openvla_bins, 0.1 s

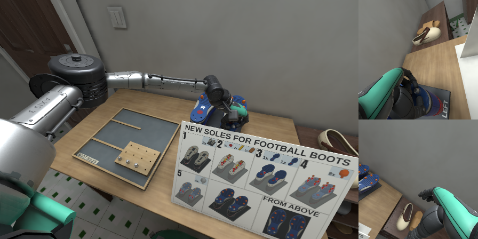R 463 -156 138, 3 71 70, 34 -67 66, 96, tips 15 -12 123, 21 106 124, 4 106 125, -13 107 122, -28 104 102. L 210 36 554, 3 71 70, -97 19 -14, 11, tips 17 -28 107, 18 -64 107, 7 -44 65, -9 -40 58, -22 -40 52. Base. Head 20 39. Camera 555, -4 -71 -70

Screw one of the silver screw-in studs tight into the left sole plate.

128 128 128 128 128 128 255 128 128 128 128 128 128 128 128 128 128 128 128 128 128 128 128 128 128 127 106 107 39 128 128 128 127 127 128 128 128 129 128 129 128 128 128 128 128 128 128 128 128
